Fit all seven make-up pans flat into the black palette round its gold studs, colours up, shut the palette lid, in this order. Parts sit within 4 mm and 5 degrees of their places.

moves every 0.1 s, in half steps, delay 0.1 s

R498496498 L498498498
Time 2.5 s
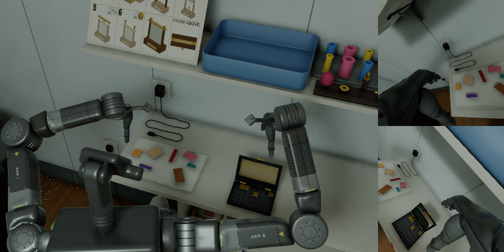C543 R561731478500600499497501600096t515488623i521606624m504606625r487607622l472604602e577735400 L442749512500600500504500400096t515512623i521394624m504394625r487393622l472396602e367719473

Rm500498500
Ri498500500m500481499r500489501l500498501
Ri496500500m500456485r500458494l502476507
Ri495500500m502444462r502436467l506446496
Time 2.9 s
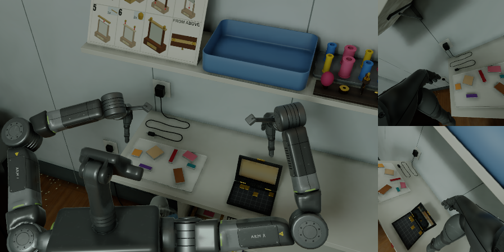C543 R561731478500600499497501600096t515488623i520606624m504595625r487600622l472603603e577735400 L442749512500600500504500400096t515512623i521394624m504394625r487393622l472396602e367719473

Rm502457456r503448447l507438468
Ri498500500m502481467r502476454l504461454
Rr501496475l502487462
Rm500499494r500500493l500501484
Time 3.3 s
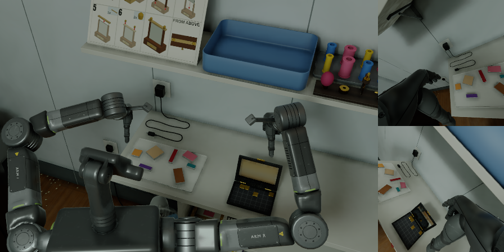C543 R561731478500600499497501600071t515488623i516604624m506544580r490540571l478538570e577735400 L442749512500600500504500400096t515512623i521394624m504394625r487393622l472396602e367719473

Rm500500496l501500495
R496502500r500500498
R490520507498502500500l500500498
R479548521496502502500
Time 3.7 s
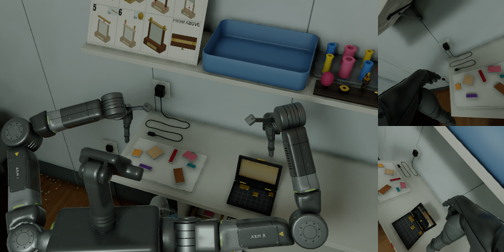C543 R561731479500600499497501600072t515488623i516605624m506544575r490540567l479539561e577735400 L442749512500600500504500400096t515512623i521394624m504394625r487393622l472396602e367719473

R462580536492504502500l500500499
R439602547492502502500
R411614553492500500500
R385610554498496500500e494582580
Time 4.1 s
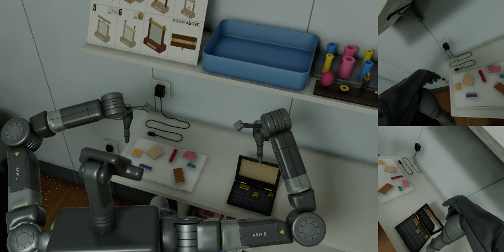C543 R553748486499600494498506600072t515488623i516605624m506544575r490540566l478539560e578744407 L442749512500600500504500400096t515512623i521394624m504394625r487393622l472396602e367719473

R367598547502492498500e484570583
R362578535506490498500e480560577
R373558523510488499500e474552575
R395538513510488501500e477536557
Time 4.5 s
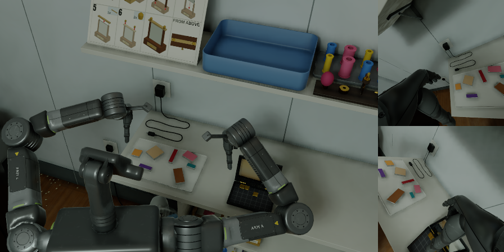C543 R529766494500600496493504600072t515488623i516605624m506544575r490540566l478539560e575760424 L442749512500600500504500400096t515512623i521394624m504394625r487393622l472396602e367719473

R430522504e484522537
R466506500504496502500e493510516
hold
hold
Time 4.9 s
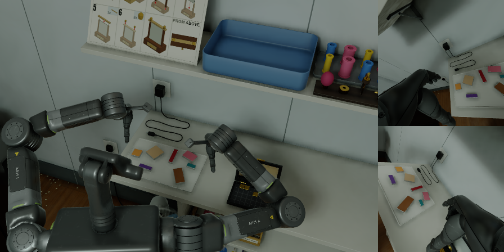C543 R517770496500600500489500599072t515488623i516605624m506544575r490540566l478539560e572765432 L442749512500600500504500400096t515512623i521394624m504394625r487393622l472396602e367719473

hold
R498498498
hold
hold
R496496496
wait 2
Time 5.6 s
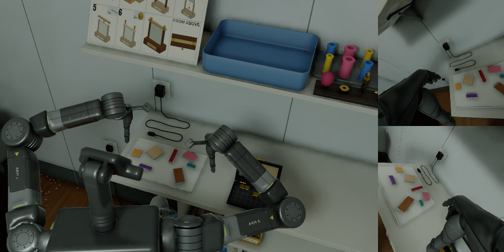C543 R517770496500600500489500599072t515488623i516605624m506544575r490540566l478539560e572765432 L442749512500600500504500400096t515512623i521394624m504394625r487393622l472396602e367719473

R498496498
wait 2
R486508501t500504501i499496501 L486486497
R474522507t500510501i499491501 L474474497
R453544516500498498500t500504501i500496501m500500499 L454454496
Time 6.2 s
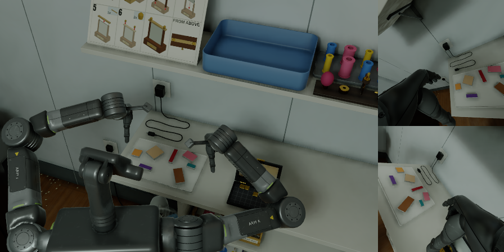C543 R516771496500600500489500599071t515488623i515605624m506544575r490540566l478539560e572765433 L442749512500600500504500400096t515512623i521394624m504394625r487393622l472396602e367719473

R439558523500496498500t500520503i500481503m500500497r500501498l501500498 L440442495
R423572526t500503500i500497500m500499500r500501500l501500500 L434432497
R418576528500496500500t500514501i500486501m500500499r500500499l500500499 L436436497
R418574528502496500500t501522499i502478499m500500497r500500497l500501498 L450450495
